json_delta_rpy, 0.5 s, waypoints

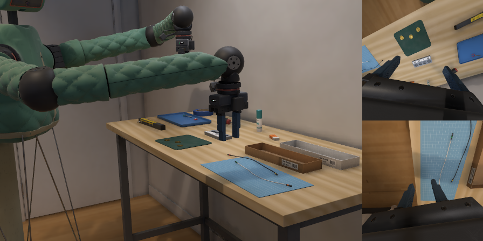R 949 -443 134, -1 0 -100, 69 72 0, 43. L 751 79 294, 0 0 -100, 0 100 0, 110. Camera 1000 -1600 402, -16 97 -19, 99 15 -4

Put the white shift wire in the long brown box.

{"right": {"position": {"x": 67.2, "y": 32.7, "z": -80.9}, "rotation": {"roll": -0.1, "pitch": -0.8, "yaw": -19.0}, "grip": 0.29}, "left": {"position": {"x": -0.4, "y": -0.1, "z": 0.7}, "rotation": {"roll": -0.1, "pitch": -0.1, "yaw": 0.0}}}
